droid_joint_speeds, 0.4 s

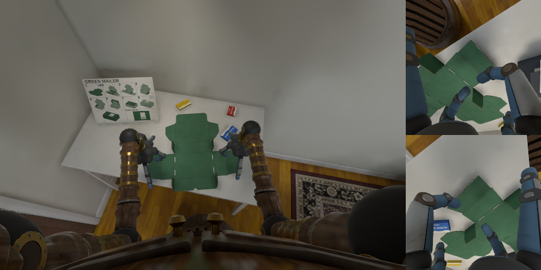R joints -29 -2 28 90 9 -89 -90, 523 -201 111, 0 14 -99, -2 99 14, 74, tips 0 -51 171, 133 0 168, 0 43 172, -133 0 168. L joints 11 -3 -5 92 8 -90 -95, 512 248 113, 0 -14 -99, -2 99 -14, 28, tips 0 24 163, 146 0 157, 0 -24 163, -143 0 160. Torso joints 714. Base. Camera 100 -4 1140, 48 -3 -88, -6 -100 0

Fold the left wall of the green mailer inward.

[0.00, 0.00, 0.00, 0.00, 0.00, 0.00, 0.00, 0.43, 0.000, -0.031, 0.019, -0.043, 0.000, 0.020, 0.000, 0.047, 0.008, 0.044, 0.000, 0.022, 0.00, 0.00, 0.00, 0.00, 0.00, 0.00, 0.00, 0.86, 0.000, 0.000, 0.000, 0.000, 0.000, 0.000, 0.000, 0.000, 0.000, 0.000, 0.000, 0.000, 0.000, 0.000, 0.000, 0.000]
